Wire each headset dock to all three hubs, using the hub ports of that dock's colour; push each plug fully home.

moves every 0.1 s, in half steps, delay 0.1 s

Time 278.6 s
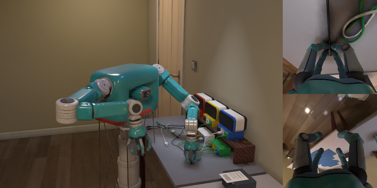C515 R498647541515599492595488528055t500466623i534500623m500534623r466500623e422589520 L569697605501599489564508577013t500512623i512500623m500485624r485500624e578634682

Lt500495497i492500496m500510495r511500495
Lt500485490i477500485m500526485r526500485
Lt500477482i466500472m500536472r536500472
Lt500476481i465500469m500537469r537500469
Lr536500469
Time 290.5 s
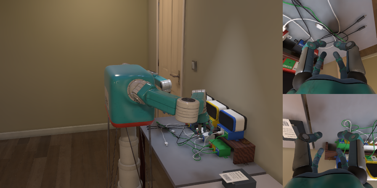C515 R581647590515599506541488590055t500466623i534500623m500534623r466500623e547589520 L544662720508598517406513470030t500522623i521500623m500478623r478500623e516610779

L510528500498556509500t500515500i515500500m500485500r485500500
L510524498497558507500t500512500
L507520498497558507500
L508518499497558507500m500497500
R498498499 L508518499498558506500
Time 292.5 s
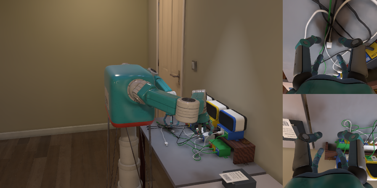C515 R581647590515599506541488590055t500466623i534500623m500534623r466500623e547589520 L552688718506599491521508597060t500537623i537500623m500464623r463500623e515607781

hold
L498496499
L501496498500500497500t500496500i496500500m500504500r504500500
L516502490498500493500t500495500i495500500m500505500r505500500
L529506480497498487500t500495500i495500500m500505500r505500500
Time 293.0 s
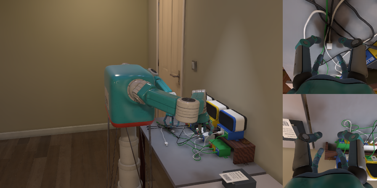C515 R581647590515599506541488590055t500466623i534500623m500534623r466500623e547589520 L553688718507599490523508597056t500535623i535500623m500465623r465500623e515607780

L532510477496500486500t500495500i495500500m500505500r505500500
L527512483496500486500t500497499i496500499m500504499r504500499
L516510490498500490500t500488496i483500494m500517494r517500494
L507508495499500494500t500496499i495500499m500505499r505500499
L501510498t500489497i485500495m500515495r515500495
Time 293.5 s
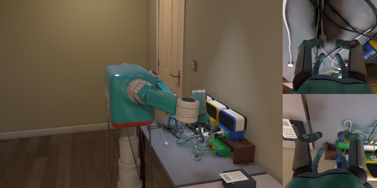C515 R581647590515599506541488590055t500466623i534500623m500534623r466500623e547589520 L561691713517598487523508597034t500525621i523500621m500477620r477500620e517612777

L500514500500498500500t500505502i507500503m500493503r493500503
L506508502500492500500
L516502505500486500500
L525498510500480500500
L528498513500476500500i504500502
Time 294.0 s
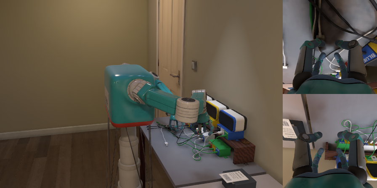C515 R581647590515599506541488590055t500466623i534500623m500534623r466500623e547589520 L563694714518598489516508598042t500528623i526500622m500473623r472500623e517613776

L525498510500478500500i504500501
L516494505501486498500i501500500
L506486502501494498500
L497478500499496502500
L478484505500490513500
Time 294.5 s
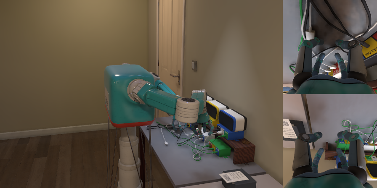C515 R581647590515599506541488590055t500466623i534500623m500534623r466500623e547589520 L568692716520598492502508600043t500528623i529500623m500472623r471500623e518613776

L460496508502486523500
L460500508502490517500
L468500505
L480500502499498502500
hold
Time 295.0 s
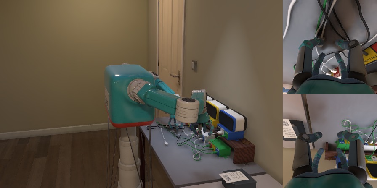C515 R581647590515599506541488590055t500466623i534500623m500534623r466500623e547589520 L559692718509599493494507600043t500528623i529500623m500472623r471500623e516613777

L500498500500500500500
hold
L498498499501502498500
L502498488499514492500
L505498481499526486500
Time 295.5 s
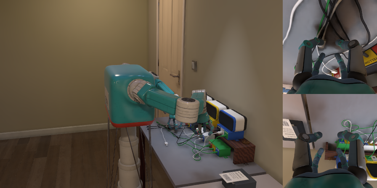C515 R581647590515599506541488590055t500466623i534500623m500534623r466500623e547589520 L560692717511599492498508600043t500528623i529500623m500472623r471500623e516613777

L507500482497526485500
L504500488499522486500
L499506494
L500510497500504497500
L498508499
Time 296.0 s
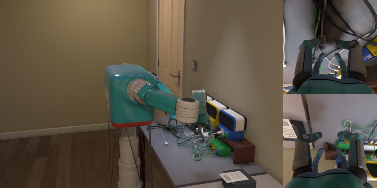C515 R581647590515599506541488590055t500466623i534500623m500534623r466500623e547589520 L561693714519598489514508599043t500528623i529500623m500472623r471500623e516614777

hold
hold
L500502500
Li503500502
L491502498500500500500
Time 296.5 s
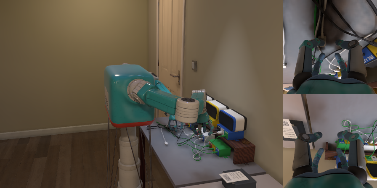C515 R581647590515599506541488590055t500466623i534500623m500534623r466500623e547589520 L561693714519598489515508599043t500528623i527500622m500472623r471500623e516614777

L483500496i504500502
L481502495
L485504496i506500502
hold
L499502502500498500500i508500503
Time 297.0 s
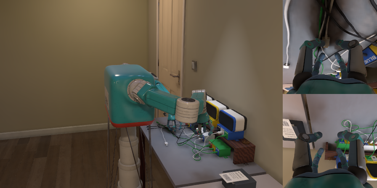C515 R581647590515599506541488590055t500466623i534500623m500534623r466500623e547589520 L558694713519598489515508599043t500528623i525500622m500472623r471500623e515615778

L511502506500492500500i509500503
L518502512500486500500i510500503
L525504517500482500500i509500503
L526506521500480500500i507500503
L522506520501480498500
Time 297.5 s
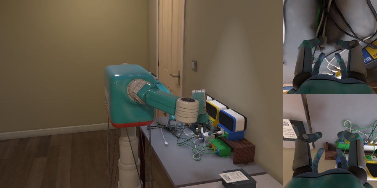C515 R581647590515599506541488590055t500466623i534500623m500534623r466500623e547589520 L562693715519598490505509600043t500528623i530500623m500472623r471500623e515615777

L515506517501482498500e503502497
L506506508i505500502
Li505500502
hold
hold
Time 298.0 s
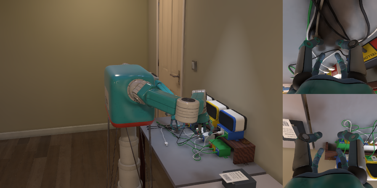C515 R581647590515599506541488590055t500466623i534500623m500534623r466500623e547589520 L565694718520598493495508600043t500528623i529500624m500472623r471500623e516614777

hold
L497502500500498500500
L494500501500500500500i505500501
L490494497502504501500
L481490498502514504500
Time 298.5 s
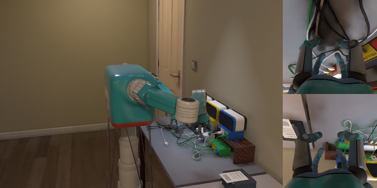C515 R581647590515599506541488590055t500466623i534500623m500534623r466500623e547589520 L564693717519598493497508600043t500528623i530500624m500472623r471500623e516614777

L472490506501530511500i503500500
L463494511501540514500
L461504510501540511500i497500499
L468508505500530510500i496500499
L483504502501516506500
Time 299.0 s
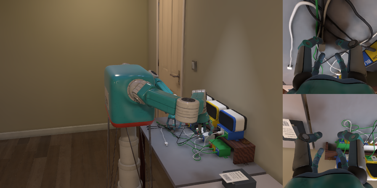C515 R581647590515599506541488590055t500466623i534500623m500534623r466500623e547589520 L556693719508599490524508597043t500528623i532500624m500472623r471500623e515610779

hold
hold
L511494493516482508500
L523492485531466515500
L530492478538462520500
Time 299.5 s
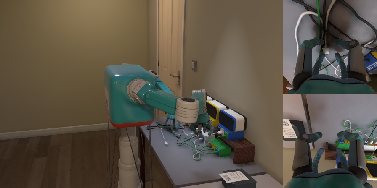C515 R581647591515599506541488590055t500466623i534500623m500534623r466500623e547589520 L556693718502600498520502598043t500528623i529500624m500472623r471500623e521611774

R500498500 L526496480536462522500
L517500483532466524500
L509504486526474521500
L505508491519486515500
L498510496509496508500
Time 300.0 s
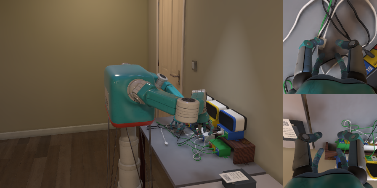C515 R581647590515599506541488590055t500466623i534500623m500534623r466500623e547589520 L561694714479595524494474596043t500528623i529500624m500472623r471500623e534614755

L491504495503504503500
L484500492502510501500
L479498488502520501500
L477498487502528501500
L478498490502536501500
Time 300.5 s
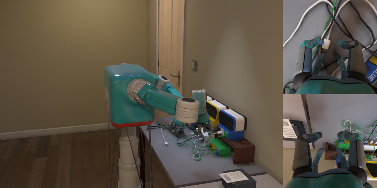C515 R581647590515599506541488590055t500466623i534500623m500534623r466500623e547589520 L558695712479593530504470595043t500528623i529500624m500472623r471500623e535615753

L479496494502542501500m500499500e507486498
L484498500502552501500
L491498505500556503500
L494498508500536503500m500498501
L496500505500514500500
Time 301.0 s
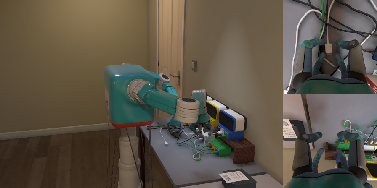C515 R581647590515599506541488590055t500466623i534500623m500534623r466500623e547589520 L555695712492593537543470585042t500528623i529500624m500473622r471500623e536612753

Lm500497501
hold
L499500502497500500500
L499502507480502496500m500497501
L500506510462506492500
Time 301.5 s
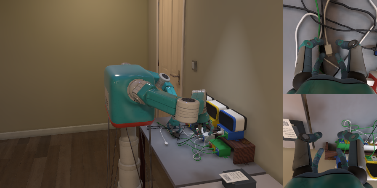C515 R581647590515599506541488590055t500466623i534500623m500534623r466500623e547589520 L555695712495595531546475585043t500528623i529500624m500472623r471500623e534611756

L498508512454504491500
L498508512452500489500
L494504513462490492500
L493500515475482495500
L494500513483478496500
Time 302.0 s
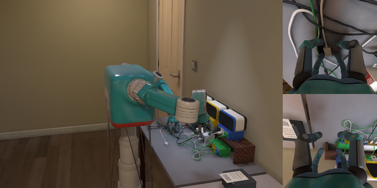C515 R581647590515599506541488590055t500466623i534500623m500534623r466500623e547589520 L555697715502600495541503591045t500528623i527500623m500470624r471500623e521611774

L493500512488478496500
L494500508494484498500m500501500
Li505500501
hold
Li507500502
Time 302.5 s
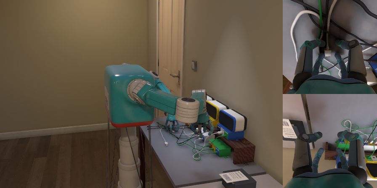C515 R581647590515599506541488590055t500466623i534500623m500534623r466500623e547589520 L554697716505599490531508595045t500528623i525500622m500470624r471500623e517612777

Lt500497501i500500502m500505500r504500500
L497502497t500496500i498500501m500506499r505500500
L495504496501500498500t500496500i497500501m500506499
L495506496t500495500i496500501m500506500r505500500
Lt500495500m500505500r505500500
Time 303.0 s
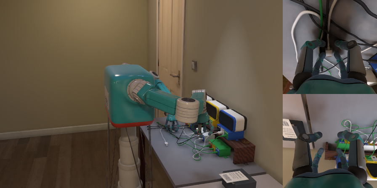C515 R581647590515599506541488590055t500466623i534500623m500534623r466500623e547589520 L553697716505599491531507595035t500524623i523500622m500476623r476500623e517612777

L498508496t500495500i497500501m500505500r505500500
Lt500495500i502500501m500506500r505500500
Lt500495500m500501500r499500500
Lt500495500r499500499
Lt500495500i502500501m500500499
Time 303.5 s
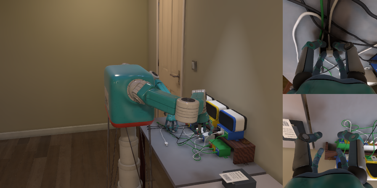C515 R581647590515599506541488590055t500466623i534500623m500534623r466500623e547589520 L553697716505599491531507595024t500517623i522500622m500479624r479500624e517612777

Lt500495500
Lt500495500
Lt500495500i502500501r499500500
Lt500495500
L501506496t500496498i496500499m500508497r506500498
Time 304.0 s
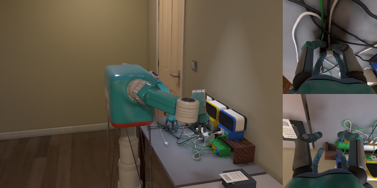C515 R581647590515599506541488590055t500466623i534500623m500534623r466500623e547589520 L553697716505599491531507595018t500510623i522500622m500478623r477500623e517612777

Lt500486491i480500491m500524488r522500489
Lt500478482i467500480m500536476r534500478
Lt500476480i468500477m500538471r535500474
L500500497t500478482i475500482m500537472r534500475
Lt500479483
